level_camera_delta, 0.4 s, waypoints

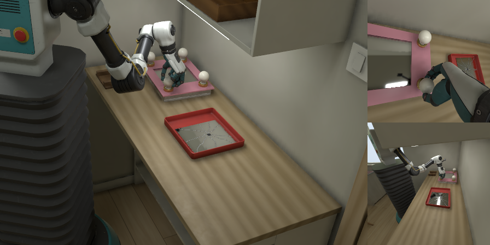R -7 946 1738, -36 93 8, 90 37 -21, 35, tips 10 22 124, 24 72 126, 7 72 126, -10 43 56, -22 42 51. Base. Camera 1033, 3 55 83, 100 -6 0

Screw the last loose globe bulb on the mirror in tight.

R499499501499500500505t500496500i500504500m500504500r500500500l501499501 B500500500
